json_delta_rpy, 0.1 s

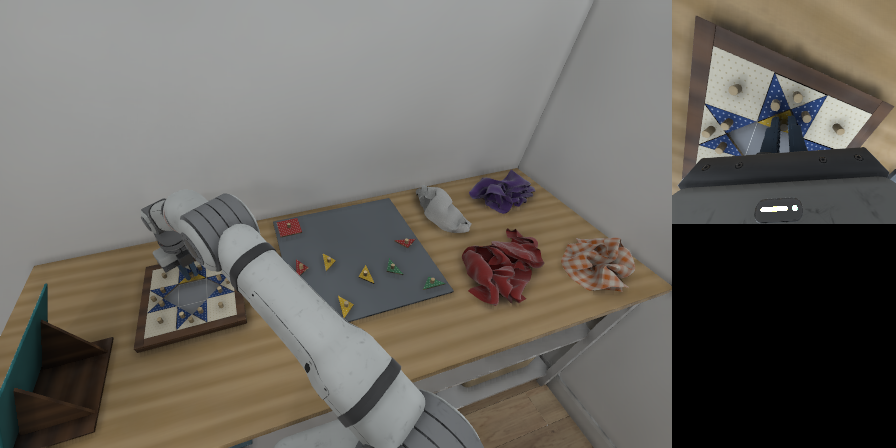R 678 362 838, 0 0 -100, 47 -88 0, 11. Base. Camera 3 126 1577, 70 -21 -68, -29 -96 0

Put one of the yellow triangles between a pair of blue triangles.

{"arm": {"grip": 0.20}}
